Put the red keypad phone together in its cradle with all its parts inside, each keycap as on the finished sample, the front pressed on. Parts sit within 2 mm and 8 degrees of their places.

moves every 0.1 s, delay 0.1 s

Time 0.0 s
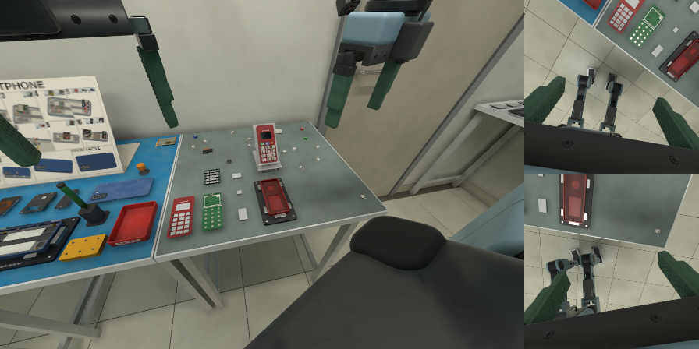C544 R540534323500600500582500558110e611494298 L462525290500600500582500557110e414506240 E465543

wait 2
R501500500
R503500501500502501500
R505500503500503502500
R507501504500504502500e507505497
R509501504499505502500e509505495
R510501504499506503500e511508495
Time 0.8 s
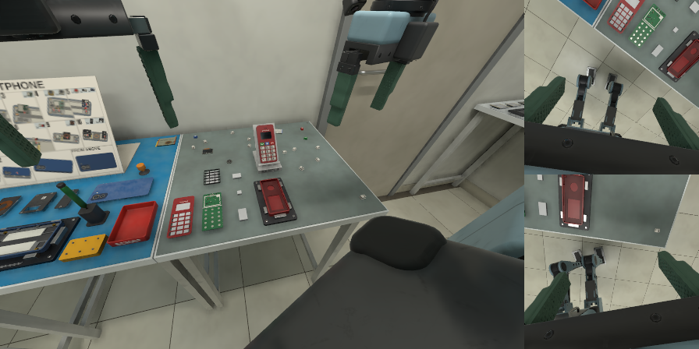C544 R542534324498600500584501554110e614496297 L462525290500600500582500558110e414506240 E465543

R512502505499506504500e512510496
R513503506499507504500e514512496
R514504506498507504500e514514496
R514506506498508505500e514517496
R513507506498508506500e515519496
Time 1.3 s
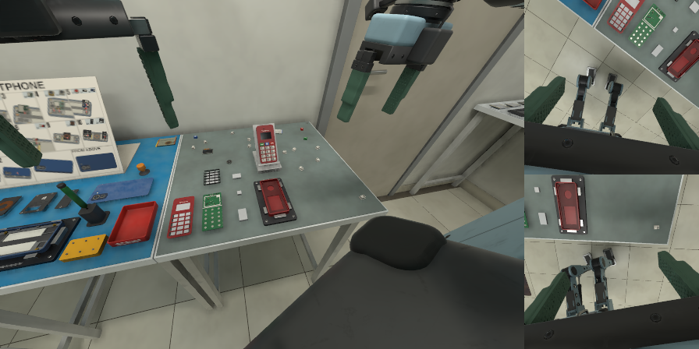C544 R549536327491600498589509544110e620502295 L462526290500600500582500558110e414506240 E465543

R513508505497508506500e514521498
R512510505496508506500e513523499
R510512506496508506500e512525500
R507513506495507506500e510526502
R504513505495506506500e508526504
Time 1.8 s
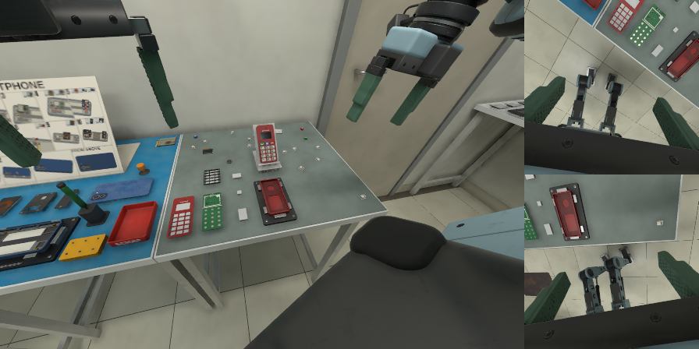C544 R555541330479598494593522529110e628514294 L462525290500600500582500558110e414506240 E465543

R502515504495506506500
R498515504494505506500e504528508
R494516503494503506500e500529511
R490516503494502505500e497528513
R486515502494501505500e494527515
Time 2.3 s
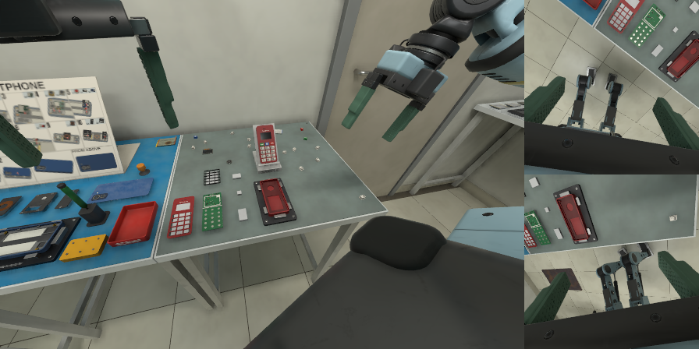C544 R555549332466593487592536517110e630529298 L462525290500600500582500558110e414506240 E465543

R483514502495500504500e492524517
R480513501495499503500e488521519
R477510500496498502500e485518521
R474509498496497501500e482514521 Le500499500
R472508497497497499500e480509522
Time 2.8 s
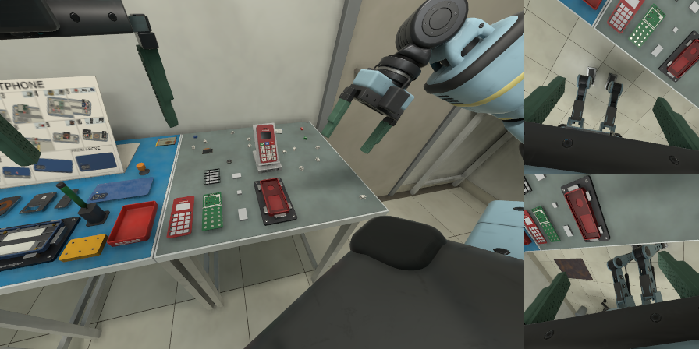C544 R545556333460589478589543513110e625542307 L462525290500600500582500557110e414506240 E465543

R470505496498496498500e477506524
R470503495499495498500e476502522
R473502495500496497500e478498519
R474501495502496496500e477494518
R475500494503496495500e477491517
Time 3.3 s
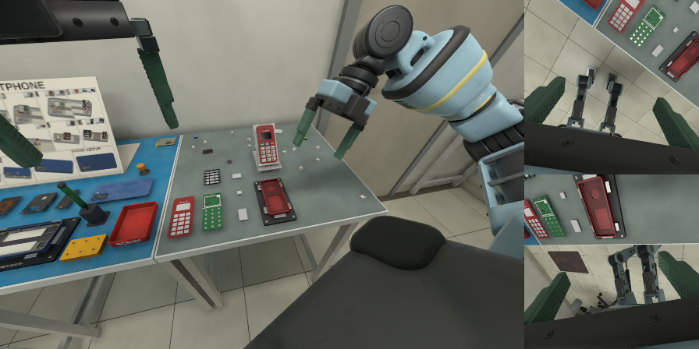C544 R530559331465590472590540518110e613544319 L462526290500600500582500558110e414506240 E465543

R476499494503496494500e476488516
R478497495504497494500e477486514
R481497495505498494500e479483511 Le500500500
R484497495505498493500e481482508
R486497496505498493500e481481507
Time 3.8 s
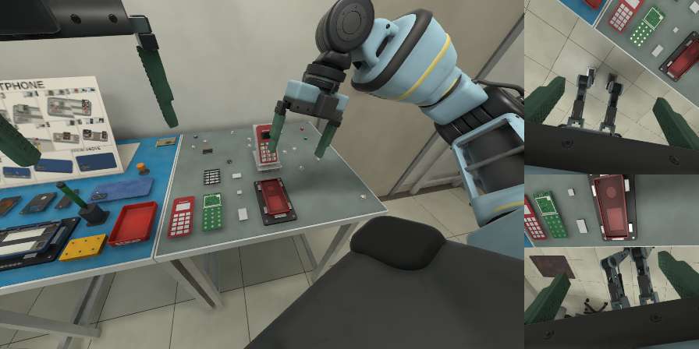C544 R518558328477595477592529526110e600537327 L462525290500600500582500557110e415506240 E465543

R487496497506499494500e482480505
R489496498507500494500e484480503
R491497499507500494500e485481502
R493496499506500494500e487481501
R494496500506500495500e489481499
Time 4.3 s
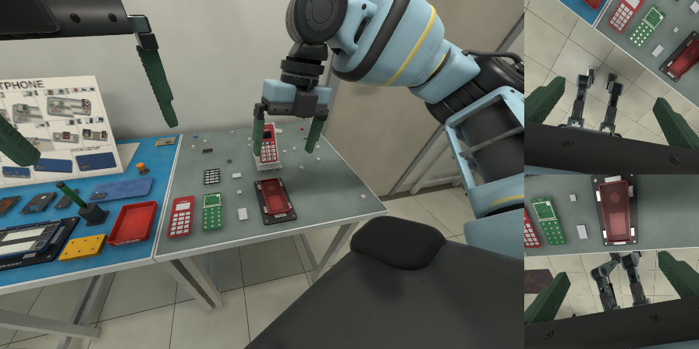C544 R512556326490599487594514530110e590526329 L462525290500600500582500558110e415506240 E465543

R496497500505501495500e491484499
R497496500505501496500e492487499
R497496501504500497500e494488498
R498498501503501497500e495491498
R499498501503501498500e496493498
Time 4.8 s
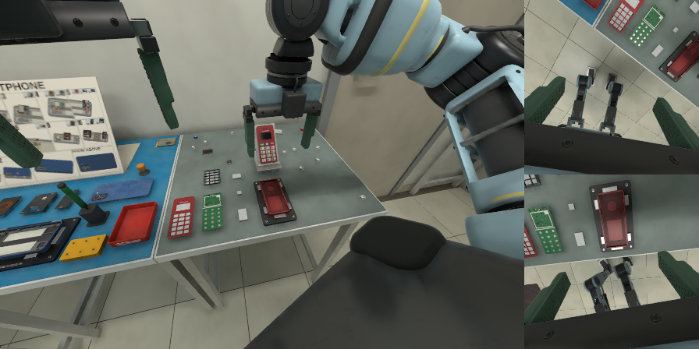C544 R509554326498600497595503530110e585518329 L462526290500600500582500558110e414506240 E465543

Re498494499
R500499500501500499500
hold
hold
hold
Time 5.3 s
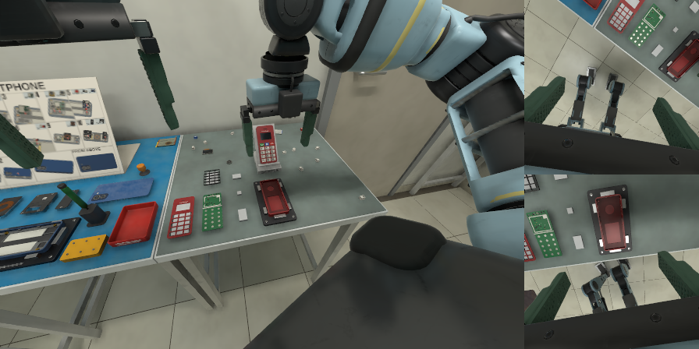C544 R509554327501600500596499529110e584516328 L462526290500600500582500558110e414506240 E465543

R500500500
hold
B503496499
B507491498
B511485496
B515479495
B519473493
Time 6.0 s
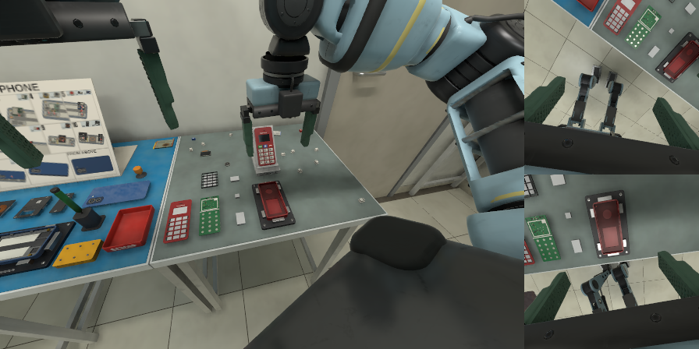C544 R509554327501600500596499529110e584516329 L462526290500600500582500558110e414506240 E465543

B522470492
B525467492
B526465492
B526464491
B526464491
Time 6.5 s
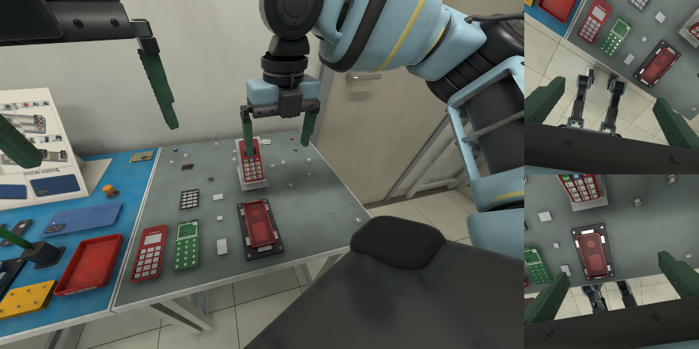C544 R509554327501600500596499529110e584516328 L462526290500600500582500557110e414506240 E465543

B525466491
B523468492
B521471493
B517476494
B514481495
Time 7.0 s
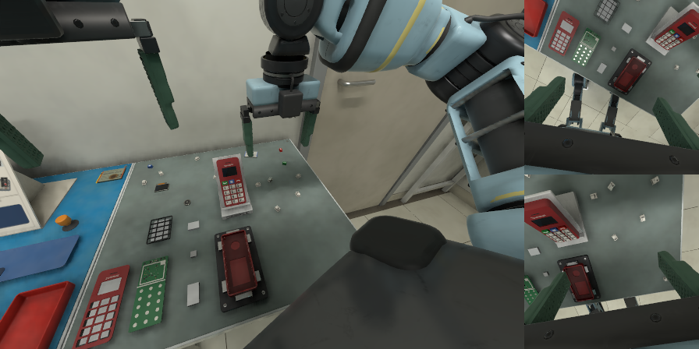C544 R509554327501600500596500529110e584516328 L462526290500600500582500558110e414506240 E465543

B510487496
B506493498
hold
hold
hold
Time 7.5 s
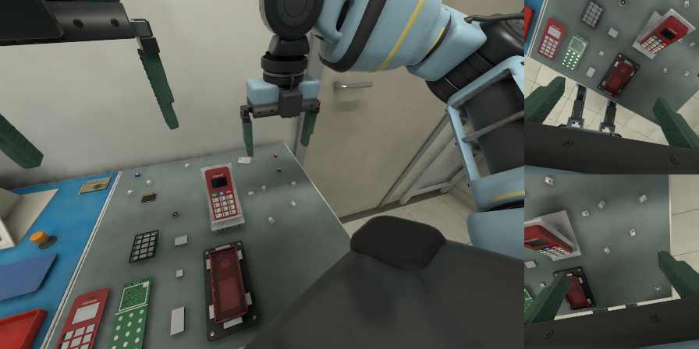C544 R509554327501600500596500530110e584516328 L462526290500600500582500558110e414506240 E465543

hold
hold
R499501502 L497501498
R498503505500501500496 L493502494e492496492
R496506509500502500500 L487505490e486494484
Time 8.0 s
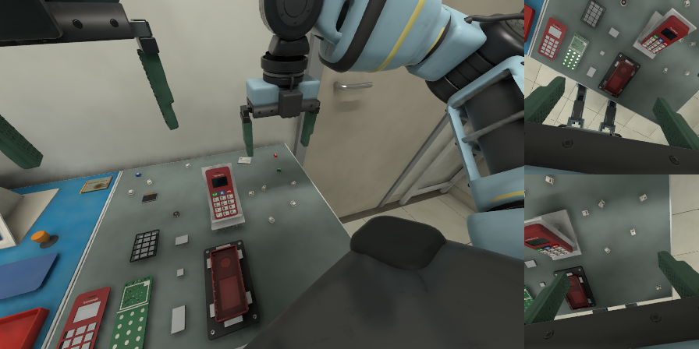C544 R509554327501600500596499529110e584516328 L461526289500600500582500558110e414506240 E465543

R494509513500503500495 L481508487e480494478
R492511517500503500500 L474511482e475494472
R491512521500504500496 L470512478e472498469
R491514521500504500500 L468512476e472506471
R490514521501504500496 L469511476e473511473
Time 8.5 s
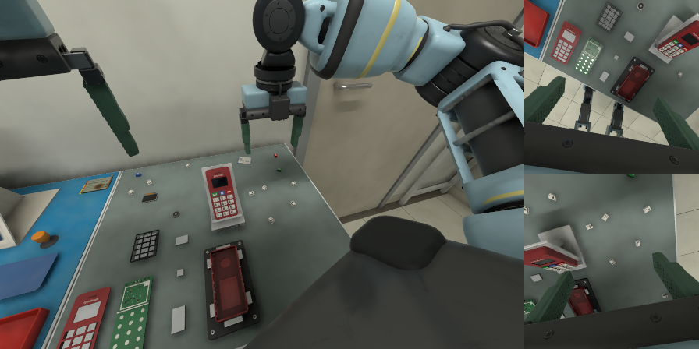C544 R506559335501600500597499524098e581518330 L450531281500600500582500558110e402504227 E465543

R490514521501504500500 L468510476e475512472
R490514521500504500496 L467510475e476513470
R490514520500504500500 L466510474e477514469
R491513520501504500496 L467510475e479513468
R491513521500505501500 L468511475
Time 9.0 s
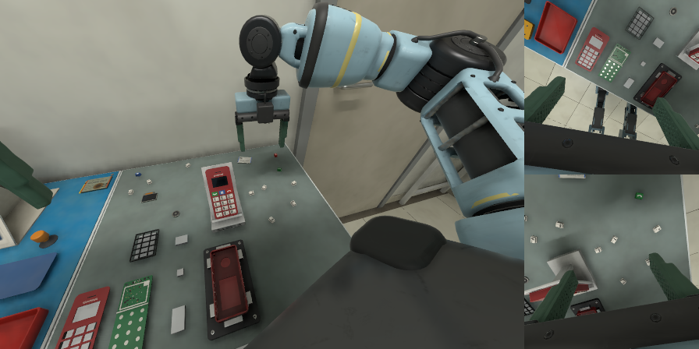C544 R500566346501600500599499517090e575521332 L432536268500600500582500558110e389510211 E465543

R490514521500505501495 L468511475
R490514521501504500500 L468512475e487509462
R489515521501504500497 L468512474e490506459
R490514520500504500500 L469511474e492510463
R491514521500504500495 L469512476e492515466
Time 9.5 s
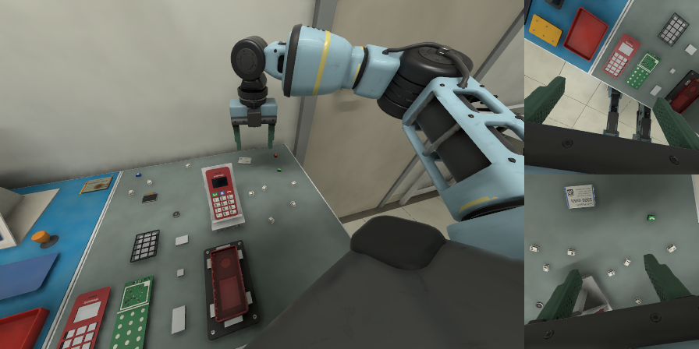C544 R495574357500600500600500509078e568525334 L415543254500600500582500557110e380517191 E465543

R491513522501504500500 L469512476e494516467
R490514522501504500496 L468512476e496516467
R490515520500504500500 L469511476e498515469
R490513520500504501497 L470510478e499513471
R491512518501504501500 L472509480
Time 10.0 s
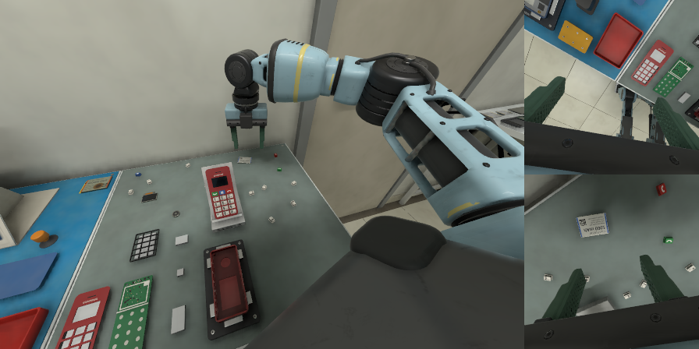C544 R490581369501600500600499501069e558528335 L398549241500600500582500557110e378525173 E465543

R493510515501503500500 L476508484
R495507510500502500500 L484506489
R497503507 L491504494
R499501503 L496502497
hold
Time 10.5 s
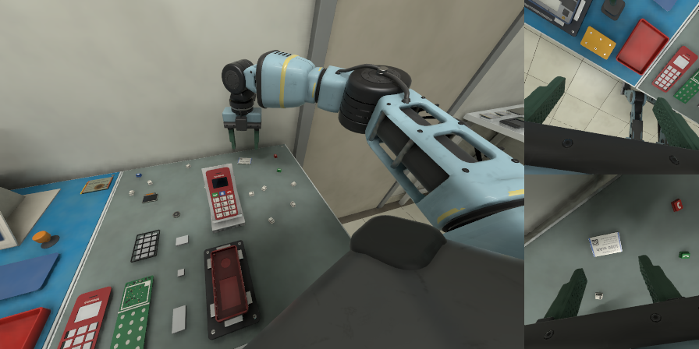C544 R486587376500600500600500496066e551532335 L387554233500600500582500557110e378530164 E465543

hold
hold
R499502501500501500503
R499505502500501500496
R499509502
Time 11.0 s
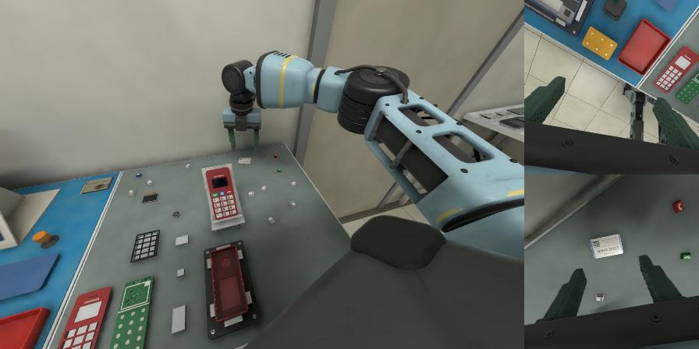C544 R486588376500600500600500495067e551532335 L387554233500600500582500558110e378531163 E465543

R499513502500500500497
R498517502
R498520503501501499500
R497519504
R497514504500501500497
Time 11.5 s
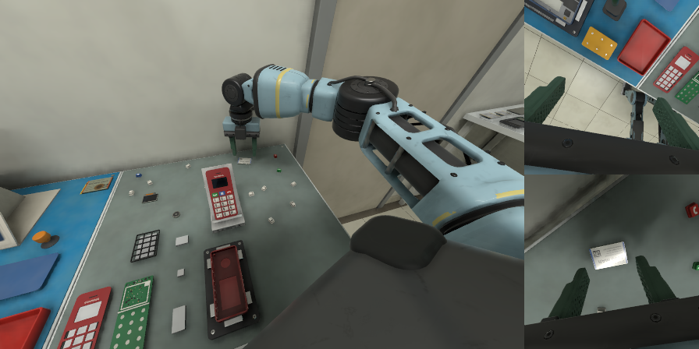C544 R485596378501600501600499495059e549536335 L387554233500600500582500558110e378531163 E465543

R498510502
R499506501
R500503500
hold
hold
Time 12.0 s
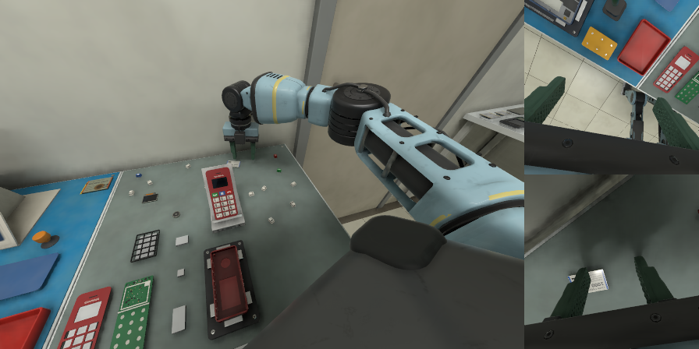C544 R484600378501600500600499494056e547539335 L387554233500600500582500558110e378531163 E465543

hold
R498500500
R496500499
R491500496
R487500495
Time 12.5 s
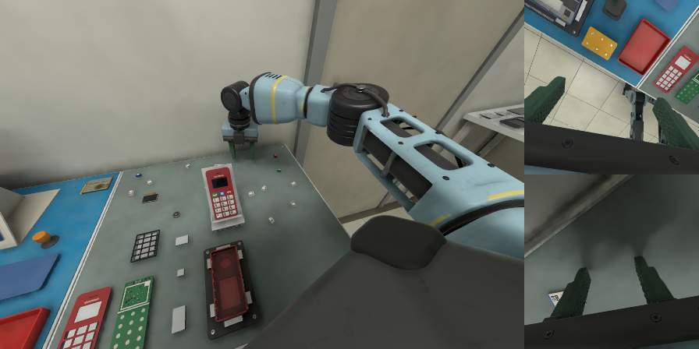C544 R483600378501600500600499494056e546539335 L387554233500600500582500558110e378531163 E465543

R484501493
R483501492e486497497
R484500492
R486499493
R490499496
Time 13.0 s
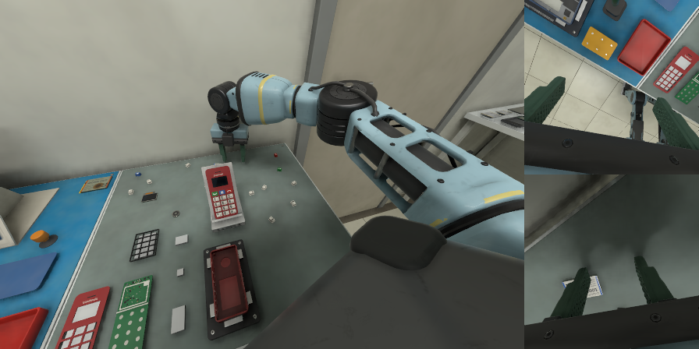C544 R475599374501600500600499494056e540537333 L387553233500600500582500558110e378530163 E465543

R494501498
R497500499
hold
hold
hold
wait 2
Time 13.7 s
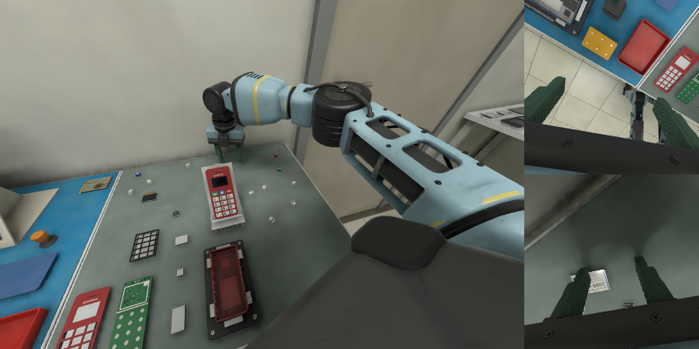C544 R472599373501600500600499494056e537538332 L387553233500600500582500558110e378530163 E465543

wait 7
R498500499
R496500497
R494501496
R492502496
R488502495500501500500
R486502493
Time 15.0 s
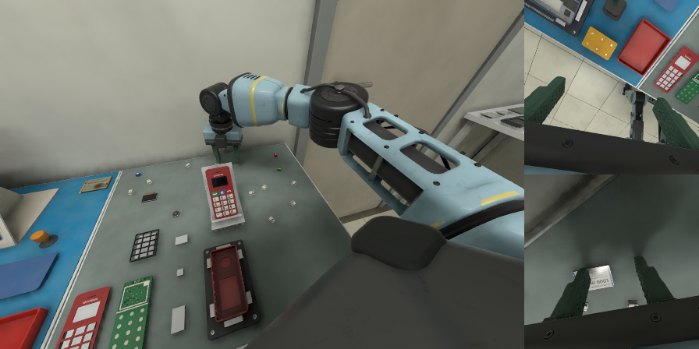C544 R470600372501600500600499494056e535538332 L387553233500600500582500558110e378530163 E465543

R487502493
R489501494
R493501496
R496500497
R498500499
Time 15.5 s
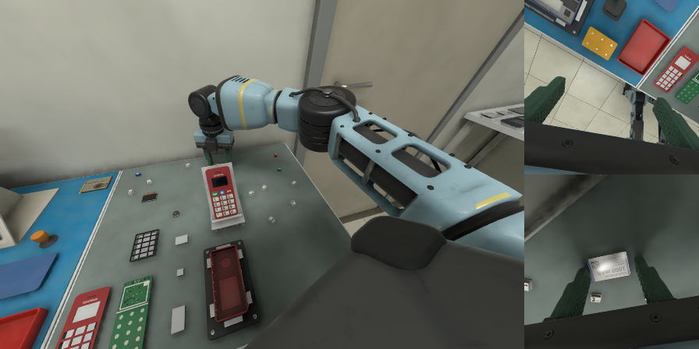C544 R464600368501600500600499493056e530539330 L387553233500600500582500558110e378530163 E465543

hold
hold
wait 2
R499501500
hold
R499502500
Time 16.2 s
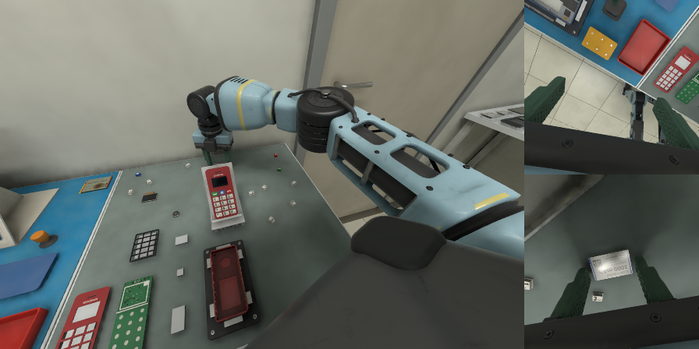C544 R463601368501600500600499493056e529539330 L387553233500600500582500558110e378530163 E465543

R499502501
R498502501
hold
R499501501
hold
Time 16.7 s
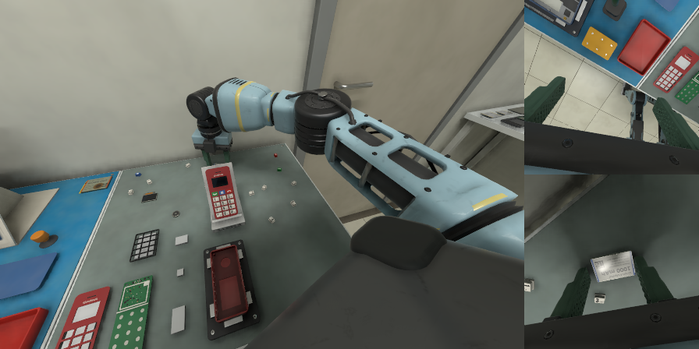C544 R462601368501600500600499493056e528540329 L387553233500600500582500558110e378530163 E465543

R500501500
hold
R500501500
hold
R500501499
R501501499
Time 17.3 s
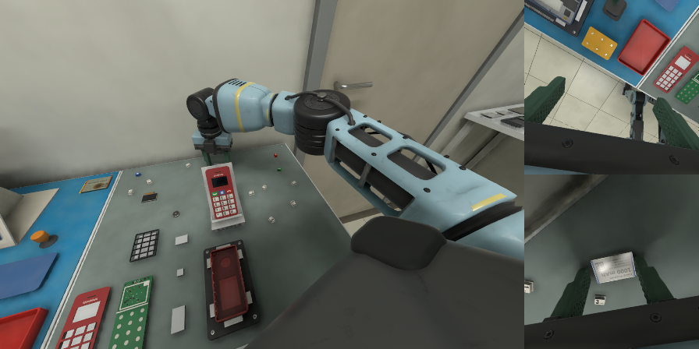C544 R462602369501600500600499493056e528540329 L387553233500600500582500558110e378530163 E465543

hold
hold
hold
R500501501
hold
R500501500
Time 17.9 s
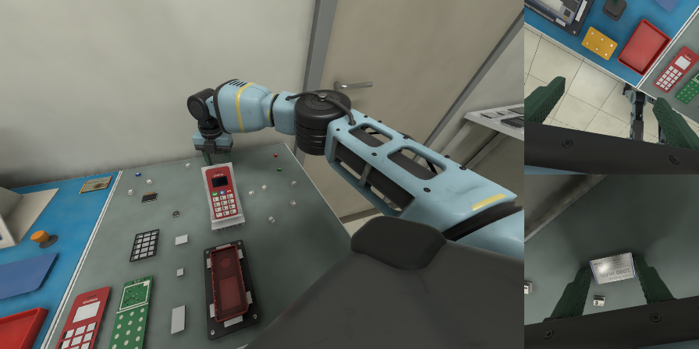C544 R463602369501600500600499493056e528540329 L387553233500600500582500558110e378530163 E465543

hold
R500501500
hold
R499501500
hold
R500501499
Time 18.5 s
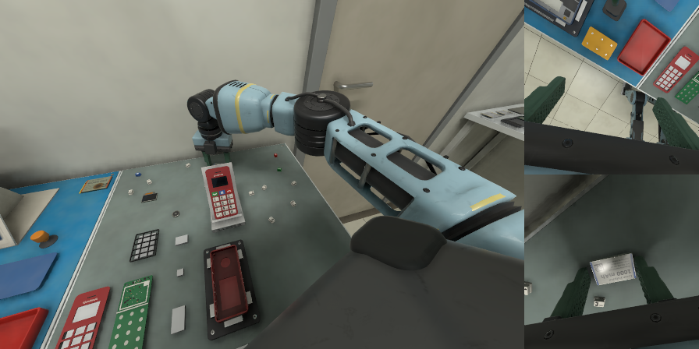C544 R462603369501600500600499493056e528541329 L387553233500600500582500558110e378530163 E465543

hold
R500501500
R500501501
R500501501499499501500
R500501500
R500501500500500500500
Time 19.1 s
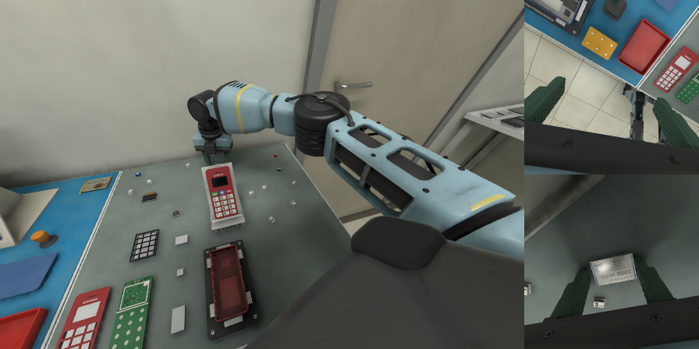C544 R462603369500600500600500494056e528541329 L387553233500600500582500558110e378530163 E465543

R500502500
hold
hold
R500500500
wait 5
R500500499500501500503
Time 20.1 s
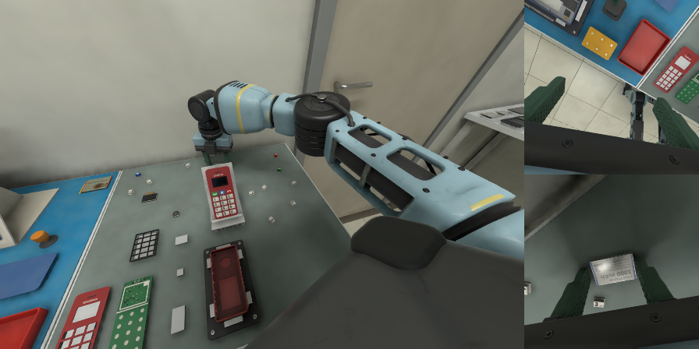C544 R462603369500600500600500494056e528541329 L387553233500600500582500558110e378530163 E465543

R500499499500501500497
R501499500
R501499500
hold
hold
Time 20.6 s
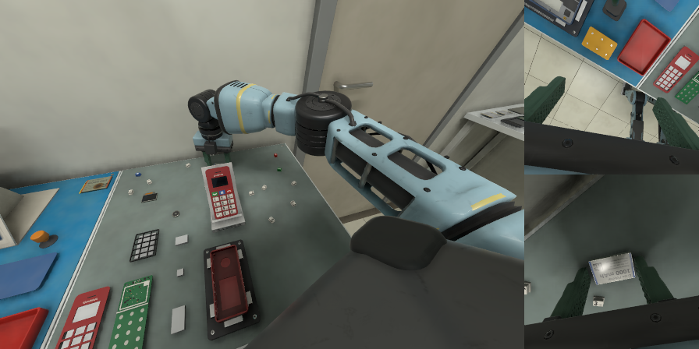C544 R463603368500600500600500493055e529541329 L387553233500600500582500558110e378530163 E465543

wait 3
R500500500500500500496
hold
R500500500500500500496
hold
R500500500500500500496
R500500500500500500505
hold
hold
R501497500
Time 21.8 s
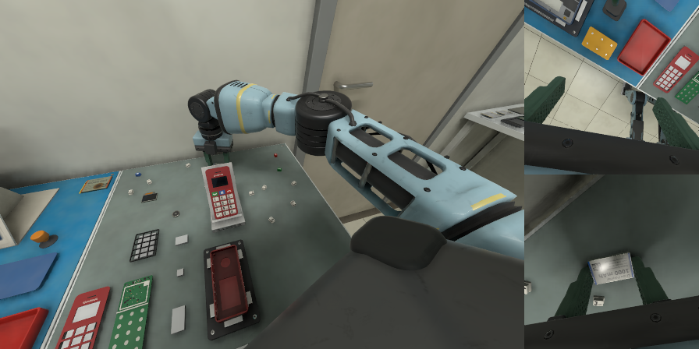C544 R463603368500600500600500493049e529541329 L387553233500600500582500558110e378530163 E465543

R501494500
R501489501
R502485501500498500500
R507483500500494500500
R512483498500491500500
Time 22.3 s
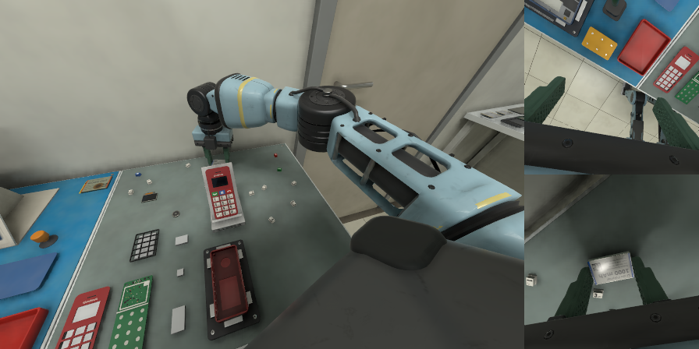C544 R464598369500600500600500495049e530539330 L387553233500600500582500558110e378530163 E465543

R516485498500487500500
R517487498500484500500
R519488497500482500500
R520487497500481499500
R521488497500481499500e522490504
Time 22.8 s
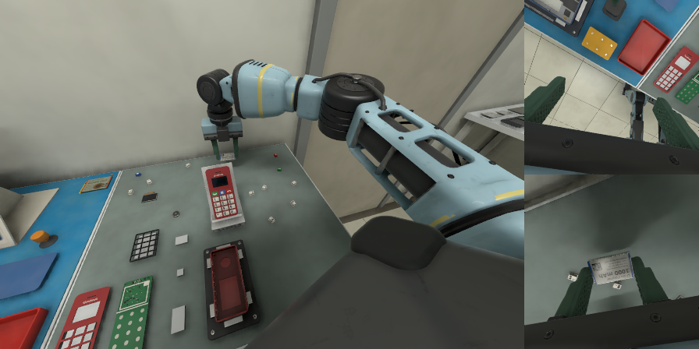C544 R473590367500600501597500523049e541535333 L387553233500600500582500558110e378530163 E465543

R521489497499481500500
R521489498499481500500
R521490498500481500500
R520490498500481500500
R520491497500481500500
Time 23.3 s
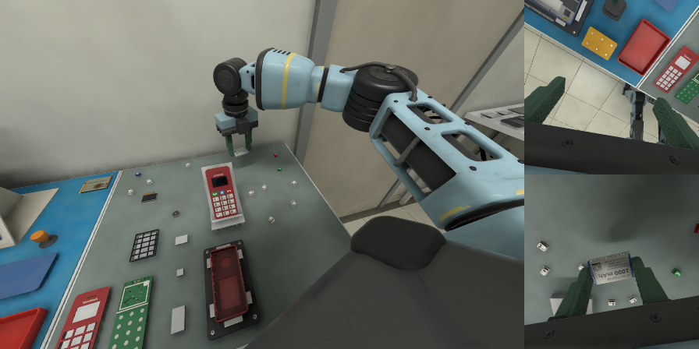C544 R484584366500600501583500556049e554531335 L387553233500600500582500558110e378530163 E465543

R517493495500481499500
R514495493500481499500e516496499
R511497491499481500500e514496499
R508498490499481500500
R506499489500482500500
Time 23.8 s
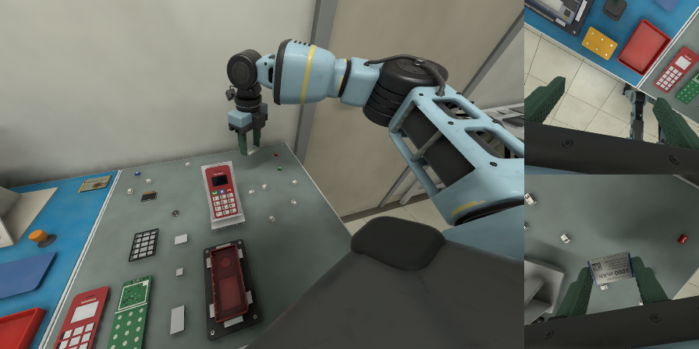C544 R492580362500600500558500582049e563528335 L387552232500600500582500558110e378530164 E465543

R505500487500481500500
R506500487500481500500
R506500489500481500500
R505500489500481500500
R504500489500481499500
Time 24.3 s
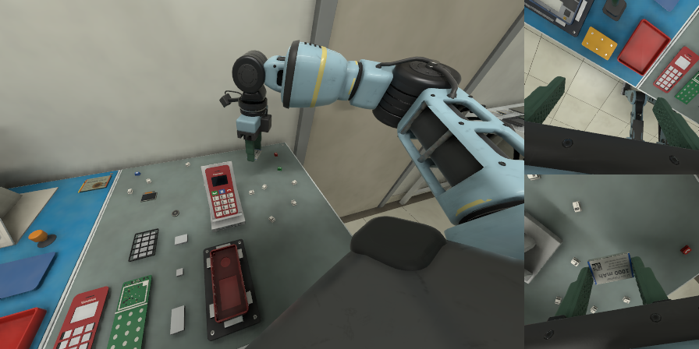C544 R495580356500600501526499597049e569529335 L387552233500600500582500558110e378530164 E465543

R504500489500481499500e506497499
R505500489500482500500
R505500488499481500500
R505501487499481500500
R504500487500481500500
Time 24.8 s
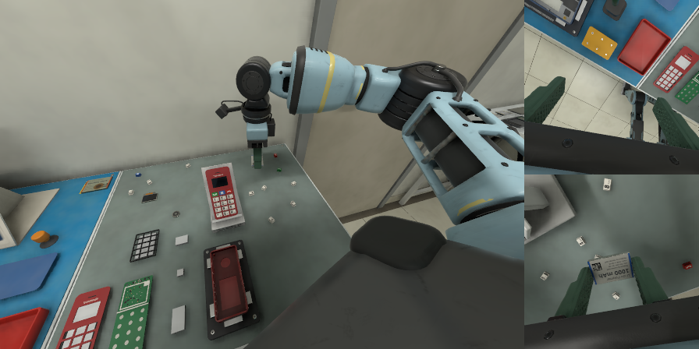C544 R497581350500600500490500600049e572531335 L387553233500600500582500558110e378530163 E465543

R505500487500481500500
R505500488500481500500
R505501489500481500500
R505501488500481500500e506499499
R505500488500481500500e506497499 Le500501500
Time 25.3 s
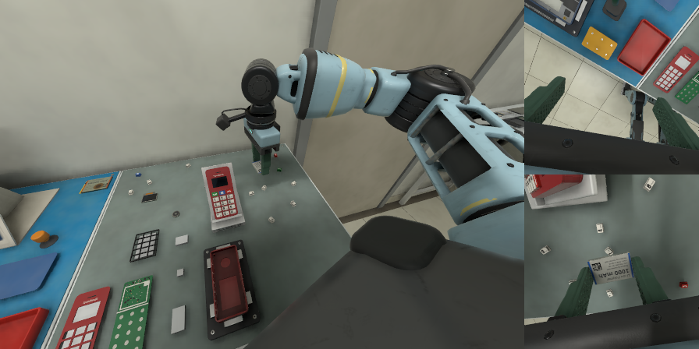C544 R500582344500600501456499590049e576532334 L387553233500600500582500558110e378530163 E465543

R504499488500482500500
R505500487499481499500
R504497488500481500500
R504500489500481500500
R505500489500481500500
